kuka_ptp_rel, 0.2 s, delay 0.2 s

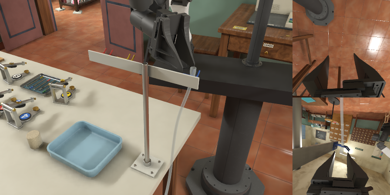R joints -5 21 77 8 31 -20, 592 -205 1142, 56 82 -14, -83 55 -10, 36. L joints 0 29 91 62 91 0, 398 299 880, -3 1 -100, 2 100 1, 75. Camera 1143 -117 1437, -78 -26 -57, -31 95 -2

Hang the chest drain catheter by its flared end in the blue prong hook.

R: PTP_REL {A1 -0.43, A2 -7.48, A3 7.19, A4 0.59, A5 -0.83, A6 -0.58}
R: GRIP(75.0)
